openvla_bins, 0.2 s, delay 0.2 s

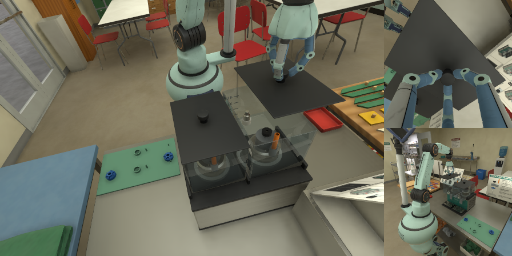R 227 -142 469, 14 70 70, 40 61 -69, 25, tips 0 -21 146, 17 10 146, -17 10 146. Base. Camera 1418, -15 -70 -70

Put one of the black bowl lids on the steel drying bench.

165 111 140 128 128 128 18 128 128 128 128 128 128 128 128 128 128 128 128
